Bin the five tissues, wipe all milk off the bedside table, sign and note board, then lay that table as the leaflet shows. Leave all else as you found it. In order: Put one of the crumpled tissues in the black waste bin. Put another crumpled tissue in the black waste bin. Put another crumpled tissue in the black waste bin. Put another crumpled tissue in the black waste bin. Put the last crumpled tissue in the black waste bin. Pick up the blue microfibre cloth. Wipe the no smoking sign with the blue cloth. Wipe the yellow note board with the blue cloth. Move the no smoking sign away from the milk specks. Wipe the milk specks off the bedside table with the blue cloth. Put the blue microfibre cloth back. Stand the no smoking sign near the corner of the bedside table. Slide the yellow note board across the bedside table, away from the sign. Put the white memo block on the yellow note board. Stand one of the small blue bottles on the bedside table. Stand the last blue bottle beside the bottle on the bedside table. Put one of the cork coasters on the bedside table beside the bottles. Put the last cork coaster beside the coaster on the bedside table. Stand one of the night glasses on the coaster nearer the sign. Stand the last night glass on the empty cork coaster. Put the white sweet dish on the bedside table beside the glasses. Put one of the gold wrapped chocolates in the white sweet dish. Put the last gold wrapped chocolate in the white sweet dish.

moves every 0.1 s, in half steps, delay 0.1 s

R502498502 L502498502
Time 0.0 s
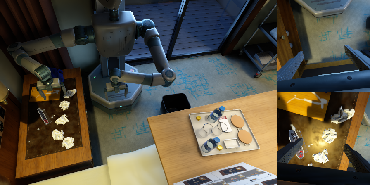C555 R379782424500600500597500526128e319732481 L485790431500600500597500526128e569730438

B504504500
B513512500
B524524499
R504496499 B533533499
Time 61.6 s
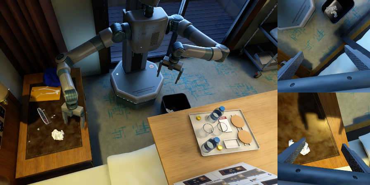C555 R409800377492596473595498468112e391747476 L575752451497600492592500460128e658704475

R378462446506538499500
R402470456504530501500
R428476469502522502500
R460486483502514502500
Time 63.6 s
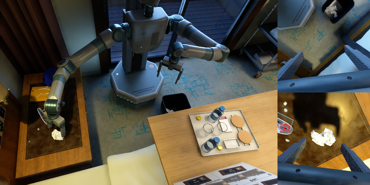C555 R387807367487597480585500447108e398749466 L575752451497600492592500460128e658704475

R495554495
R496544497
R498528498
hold
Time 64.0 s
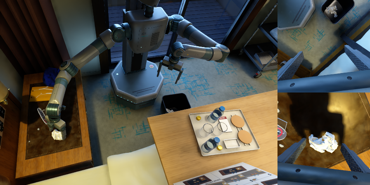C555 R386815366487597480585500447108e400752465 L575752451497600492592500460128e658704475

hold
R502496502498500500460
R502496502498500500460
R502496502498500500460
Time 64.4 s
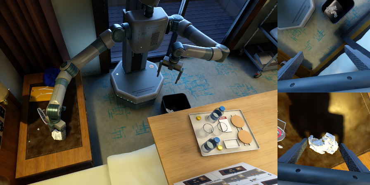C555 R386816366487597479585500447070e400753465 L575752451497600492592500460128e658704475

R502496502500500500490
R502496502500500500490
R500496502500500500490
R500498502500500500490
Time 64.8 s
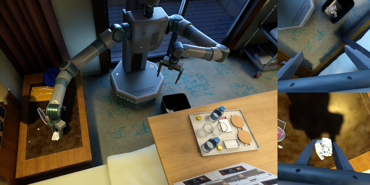C555 R387816366487597479585500447050e400753466 L575752451497600492592500460128e658704475

R500498502500500500490
R502498502500500500490
R502496502500500500490
R502496502500500500490
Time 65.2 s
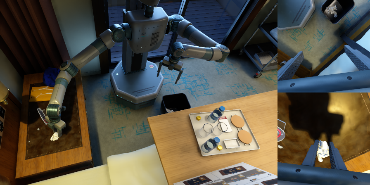C555 R386816366487597479585500447030e400753465 L575752451497600492592500460128e658704475

R502496502500500502490
R500496502500500502490
R500496502500500500490
R500496502500500500494
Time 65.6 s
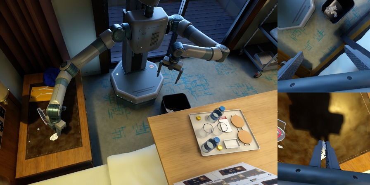C555 R386816366487597479585500447010e400753465 L575752451497600492592500460128e658704475

R502496500500500500495
hold
hold
hold
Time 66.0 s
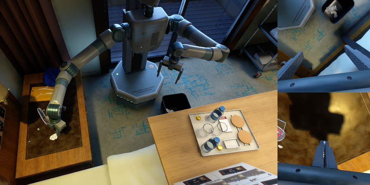C555 R387816366487597479585501447003e400753465 L575752451497600492592500460128e658704475

hold
hold
hold
hold
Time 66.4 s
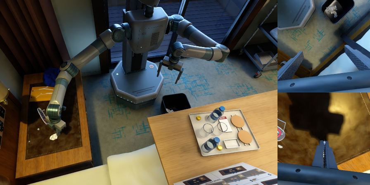C555 R387816366487597479585500447003e400753465 L575752451497600492592500460128e658704475

hold
hold
hold
hold
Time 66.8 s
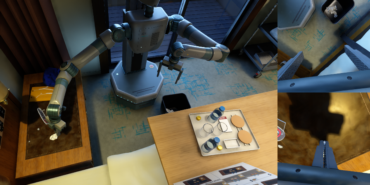C555 R387816366487597479585500447003e400753465 L575752451497600492592500460128e658704475

hold
hold
hold
hold
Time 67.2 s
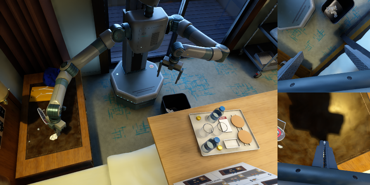C555 R387816366487597479585500447003e400753465 L575752451497600492592500460128e658704475

hold
hold
hold
hold
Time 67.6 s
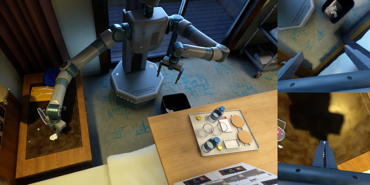C555 R387816366487597479585500447003e400753465 L575752451497600492592500460128e658704475

hold
hold
hold
hold
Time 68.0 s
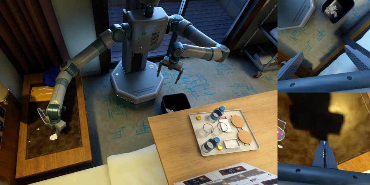C555 R387816366487597479585500447003e400753465 L575752451497600492592500460128e658704475

hold
hold
hold
hold
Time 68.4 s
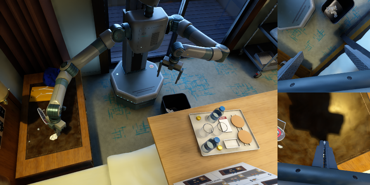C555 R387816366487597479585500447003e400753465 L575752451497600492592500460128e658704475

hold
hold
hold
hold
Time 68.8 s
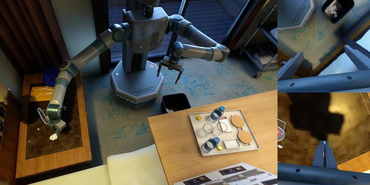C555 R387816366487597479585500447003e400753465 L575752451497600492592500460128e658704475

hold
hold
hold
hold
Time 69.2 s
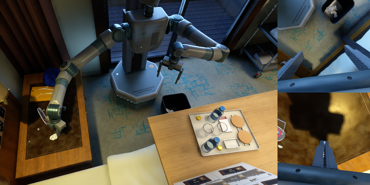C555 R387816366487597479585500447003e400753465 L575752451497600492592500460128e658704475

hold
R501470504
R505444507
R520418516498496500500
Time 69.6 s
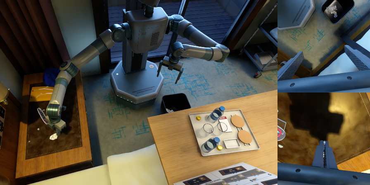C555 R387812366487597479585500447003e399751465 L575752451497600492592500460128e658704475

R544416526500488500500
R584448543500476500500
R618486557500466500500
R640520570500458498500
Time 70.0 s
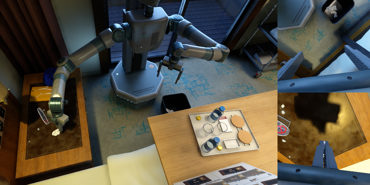C555 R399803372489597477590501457003e395748471 L575752451497600492592500460128e658704475

R648530573500456498500
R649534575500454498500
R651534576500456498500
R651534574500454498500
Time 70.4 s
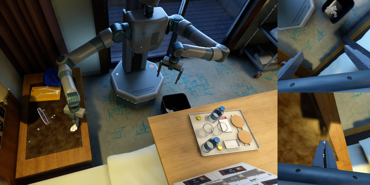C555 R424808383495597475598501482003e392751477 L575752451497600492592500460128e658704475

R651534574502456498500
R651536574502454498500
R651534574500454498500
R651534576500454498500
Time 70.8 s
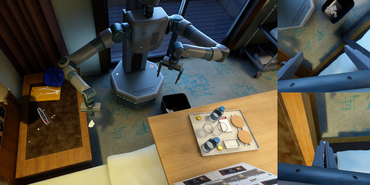C555 R450815395501597475600501509003e396758477 L575752451497600492592500460128e658704475

R649532575500456498500
R649534575500456498500
R651532574500456498500
R650532573500456500500
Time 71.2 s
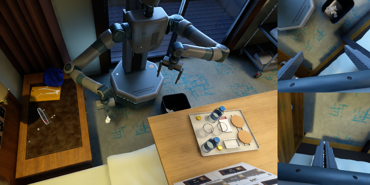C555 R476821407508597476594501534003e404769474 L575752451497600492592500460128e658704475

R650532573500456500500
R649532575500456498500
R649532575500454498500
R649532575500454498500
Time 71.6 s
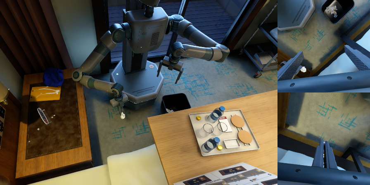C555 R502827418514597479582501558003e419781469 L575752451497600492592500460128e658704475

R649532575500456500500
R649532575500456500500
R647532575500456500500
R647532575500456498500
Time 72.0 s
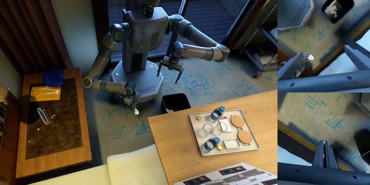C555 R528833430519597484563501577003e438792465 L575752451497600492592500460128e658704475

R647532577500456498500
R647534577500456498500
R647532575500456498500
R645532574500456498500
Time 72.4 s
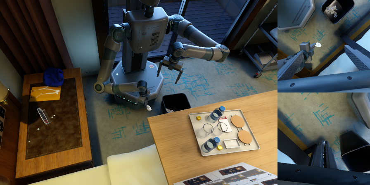C555 R554839442523597489541500591003e459799462 L575752451497600492592500460128e658704475

R645532576500456500500
R645532576498456500500
R647532577498456498500
R645532574500456498500
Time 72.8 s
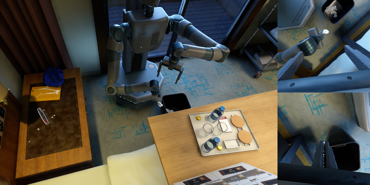C555 R576844453525597495519501598003e476802462 L575752451497600492592500460128e658704475

R645532576500456498500
R643532576500456498500
R643534576500456498500
R636544571500458498500
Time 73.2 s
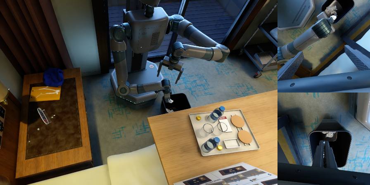C555 R605851467525597502489500599003e504801464 L575752451497600492592500460128e658704475

R625556565500462498500
R599576550500472498500
R571588537500482498500
R541586521
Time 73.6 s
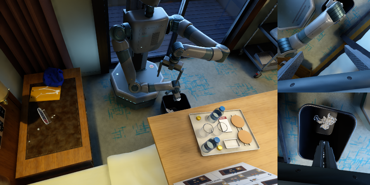C555 R624863476524597507471500596003e523798469 L575752451496600492592500460128e658704475

R521572510500496498540
R508546503500500498540
R500522500498500498540
R500504500498500498540
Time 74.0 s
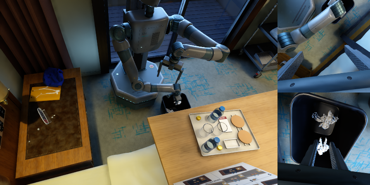C555 R627873477525597508469500595044e526799473 L575752451496600492592500460128e658704475

R498498500500500500540
R498498500500500500527
hold
hold
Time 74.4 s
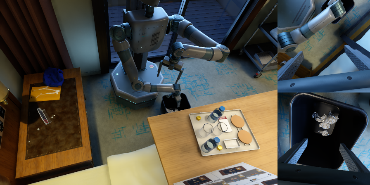C555 R627873477525597508469500595100e526799473 L575752451496600492592500460128e658704475

R500498500
hold
hold
hold
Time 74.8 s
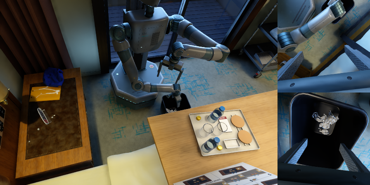C555 R627873477525597508469500595100e526799473 L575752451496600492592500460128e658704475

hold
R498498500
hold
hold
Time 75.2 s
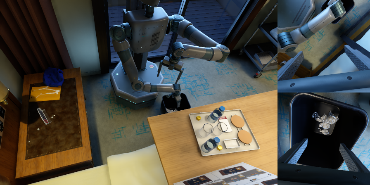C555 R627873477525597508469500595100e526799473 L575752451496600492592500460128e658704475

R498498500 L513480508500492500500e513462517
L527458517500482500500e531436534
L550428529498468500500e544422550
L566410540500458500500
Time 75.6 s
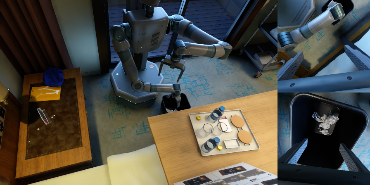C555 R627873477525597508469500595100e525799473 L580747453497600492595500468128e662695479

L577394546500448500500
L582386553500446500500e554400595
L576388552500446500500e547398600
L568396551500450500500
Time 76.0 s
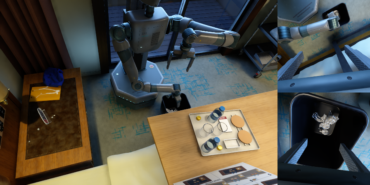C555 R627873477525597508469500595100e525799473 L594728461500600490600500499128e672679494

L552416542502460500500
L537440531502472498500
L521464518502484498500
hold
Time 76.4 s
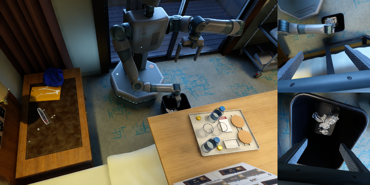C555 R627873477525597508469500595100e525799473 L601717466501600491598501517128e675672503

hold
hold
hold
hold
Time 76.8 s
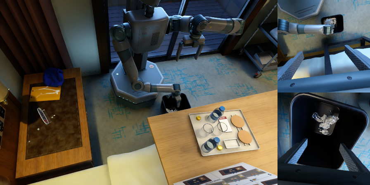C555 R627873477525597508469500595100e525799473 L602716467501600491598500519128e676671504

hold
L494498499
hold
hold
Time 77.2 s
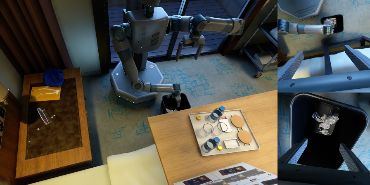C555 R627873477525597508469500595100e525799473 L602716467501600491598500519128e676671504

hold
hold
R495474493499504504500
R488446486498510510500 L498500502
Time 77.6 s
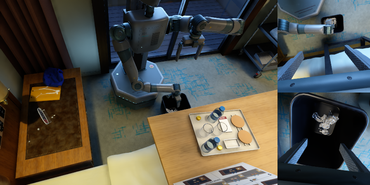C555 R626872477524597508469500595100e525799473 L602716467501600491598500519128e675671504

R477408471497518518500
R462386465498524524500
R438374459503532531500 L498498502
R417372455508538534500
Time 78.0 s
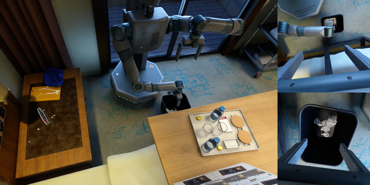C555 R622858472515599504479499598100e527796469 L602716467501600491598500519128e675671504

R394380459514542537500e488454429
R380386467520544538500e471436399
R368392475526546539500e454422380
R365394482530546538500e440416378
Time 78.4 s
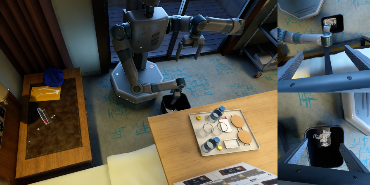C555 R602835466495599514509487599100e522786453 L602716467501600491598500519128e676671504

R365394484534546537500e426408379
R367390483534544535500e415396381
R375386474531538530500e409378384
R385382461528532525500e406360390
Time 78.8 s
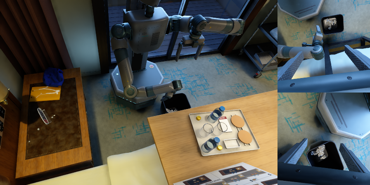C555 R579818463483592535537473589100e507769433 L602716467501600491598500519128e676671504

R398380445521524520500e412338399
R407380431515518519500e422320413
R415378420509514518500e433322433
R419376419507512517500e441338453
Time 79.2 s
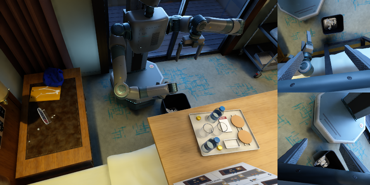C555 R562798452478587545551470581100e492741418 L602716467502600491598500519128e676671504

R420372427512514522500e451350469
R417370443517520529500e459356481
R420366468520532538500e459376489
R429366487515544541500e458400497
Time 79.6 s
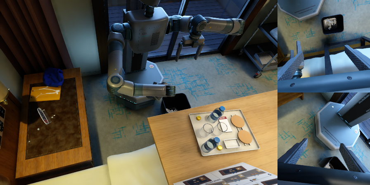C555 R548776442472578555564473572100e483715413 L602716467502600492598500519128e676671504

R451368500496552536500e449402503
R476368500473554524500
R494368499452546508500
R501366496438536495500
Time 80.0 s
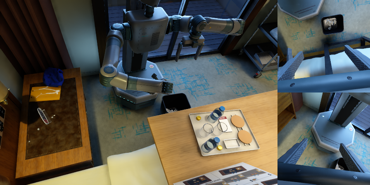C555 R542756442475577558585488552100e476702414 L602716467502600492598500519128e676671504

R500368498432528484500
R496368501429522477500e436362550
R488372508432516474500e433372557
R481380513435512474500e434384561
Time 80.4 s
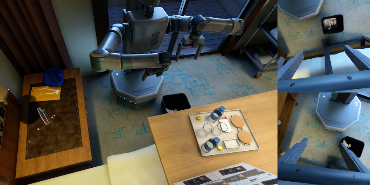C555 R542731441492598520592500538100e463672423 L602716467501600492598500519128e676671504

R479402515447508478500
R481426515460506483500
R488458510477502490500
hold
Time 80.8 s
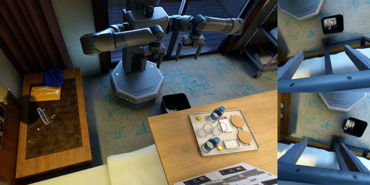C555 R539717444502600494594500534100e456661431 L601716467502600492598500519128e676671504

R500494502
R500498502500500500500
R500498502
hold
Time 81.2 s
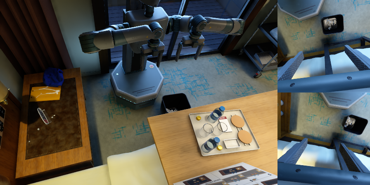C555 R539716444503600492594500534100e454659432 L602716467502600492598500519128e676671504

B501497493
B504493481
B507488467
B509483455
